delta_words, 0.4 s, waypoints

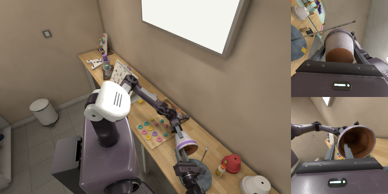R 152 759 393, -17 2 99, 89 43 14, 30. L 187 783 469, 18 -4 -98, -35 -94 -2, 92. Base. Camera 1034, -3 68 73, 100 4 0

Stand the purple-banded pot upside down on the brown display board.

R right 10 up 1 near 42 tipaway 0 open 3 L left 5 down 4 away 32 tipaway 3 close 10 B500500500
